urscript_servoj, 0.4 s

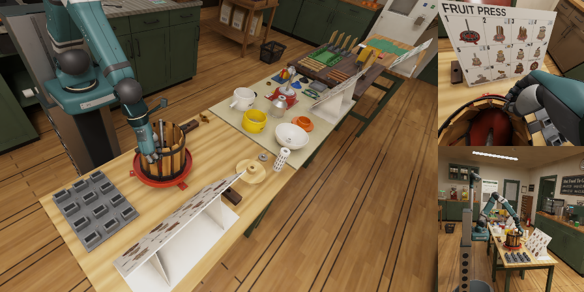R joints 2 18 120 21 54, 542 21 984, -3 49 -87, 64 -66 -39, 7, tips 12 41 123, 20 62 125, 4 64 125. Torso joints 649. Base. Camera 989 -294 1585, -38 59 -71, 75 65 13
servoj([0.0312, 0.3093, 2.1016, 0.3584, 0.9350])
rq_move(237)
set_thumb([0.012, 0.041, 0.123])
set_index([0.020, 0.062, 0.125])
set_middle([0.004, 0.064, 0.125])
set_torso([0.649])
set_base([0.000, 0.000, 0.0000])

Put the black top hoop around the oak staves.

servoj([0.0302, 0.2462, 2.0774, 0.4431, 0.9363])
rq_move(232)
set_thumb([0.015, 0.040, 0.124])
set_base([0.000, 0.000, 0.0001])
